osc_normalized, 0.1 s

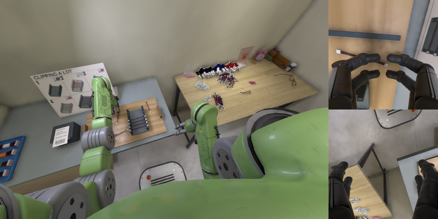R 282 -219 113, 9 -3 -100, 29 96 0, 126, tips 18 -79 144, 18 78 144, -18 78 144, -18 -78 144. L 599 213 33, 1 4 -100, 99 10 2, 11, tips 18 13 130, 18 -13 130, -18 -14 130, -18 13 131. Base. Camera 99 -18 714, 51 -14 -85, -25 -97 0

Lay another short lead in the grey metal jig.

[0.000, 0.000, 0.000, 0.000, 0.000, 0.000, -1.00, 0.000, 0.000, 0.000, 0.000, 0.000, 0.000, 0.000, 0.000, 0.000, 0.000, 0.000, 0.000, -0.015, 0.001, -0.005, -0.007, -0.007, 0.113, 0.84, 0.000, 0.000, 0.000, 0.000, 0.000, 0.000, 0.000, 0.000, 0.000, 0.000, 0.000, 0.000, 0.000, 0.000, 0.000]
